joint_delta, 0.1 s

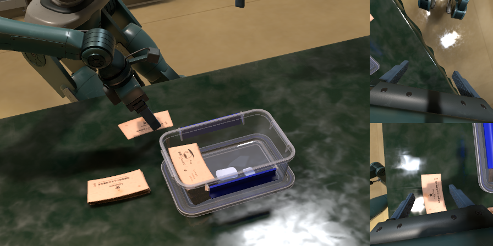R joints 28 91 -45 119 -86 55 -28, 375 -350 37, 23 31 -92, 80 -60 -1, 86. L joints 98 8 -84 76 -84 99 -111, 480 -20 191, 0 0 -100, 0 100 0, 110. Torso joints 293. Camera 923 -1105 801, -39 65 -66, 88 47 -6

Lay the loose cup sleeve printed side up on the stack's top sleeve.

R588402480493384706616500 L500501500501500500500500
